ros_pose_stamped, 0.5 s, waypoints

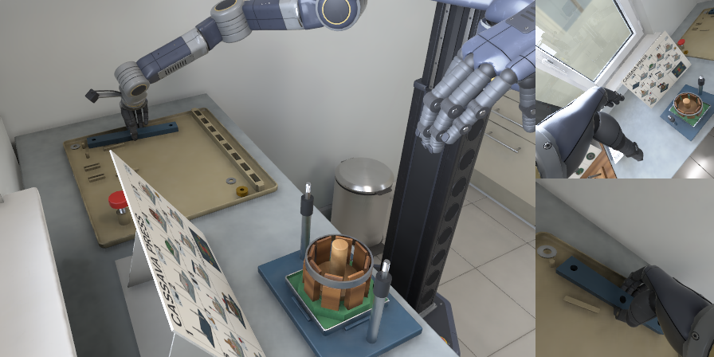R 492 -604 22, 0 1 -100, -25 -97 0, 33, tips 15 23 124, 21 70 125, 4 71 125, -12 70 122, -28 67 109. L 446 373 472, 0 0 -100, -88 48 0, 96, tips 15 12 123, 21 -106 124, 4 -106 125, -13 -107 122, -28 -104 102. Base. Camera 887 595 725, -48 -65 -59, -80 59 -1
right_pose: {position: {x: 0.4918, y: -0.6039, z: 0.0223}, orientation: {x: -0.992, y: 0.126, z: 0.001, w: 0.003}}
right_gripper: {position: 0.0325}
right_thumb: {thumb_x: 0.0153, thumb_y: 0.0229, thumb_z: 0.1243}
right_index: {index_x: 0.0214, index_y: 0.0700, index_z: 0.1255}
right_middle: {middle_x: 0.0040, middle_y: 0.0708, middle_z: 0.1249}
right_ring: {ring_x: -0.0125, ring_y: 0.0702, ring_z: 0.1218}
right_little: {little_x: -0.0276, little_y: 0.0669, little_z: 0.1092}
left_pose: {position: {x: 0.4459, y: 0.3726, z: 0.4718}, orientation: {x: 0.510, y: -0.860, z: -0.002, w: 0.001}}
left_gripper: {position: 0.0960}
left_thumb: {thumb_x: 0.0150, thumb_y: 0.0120, thumb_z: 0.1231}
left_index: {index_x: 0.0211, index_y: -0.1057, index_z: 0.1242}
left_middle: {middle_x: 0.0040, middle_y: -0.1062, middle_z: 0.1253}
left_ring: {ring_x: -0.0125, ring_y: -0.1069, ring_z: 0.1215}
left_little: {little_x: -0.0281, little_y: -0.1044, little_z: 0.1022}
base: {forward: 0.0000, left: 0.0000, turn_left: 0.000}

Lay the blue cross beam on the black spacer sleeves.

right_pose: {position: {x: 0.4922, y: -0.5969, z: 0.0477}, orientation: {x: -0.993, y: 0.122, z: 0.001, w: -0.003}}
right_gripper: {position: 0.0161}
right_thumb: {thumb_x: 0.0163, thumb_y: 0.0429, thumb_z: 0.1193}
right_index: {index_x: 0.0202, index_y: 0.0588, index_z: 0.1225}
right_middle: {middle_x: 0.0043, middle_y: 0.0654, middle_z: 0.1234}
right_ring: {ring_x: -0.0125, ring_y: 0.0681, ring_z: 0.1209}
right_little: {little_x: -0.0275, little_y: 0.0660, little_z: 0.1092}
left_pose: {position: {x: 0.4463, y: 0.3722, z: 0.4715}, orientation: {x: 0.510, y: -0.860, z: 0.003, w: 0.000}}
base: {forward: 0.0001, left: 0.0001, turn_left: 0.000}
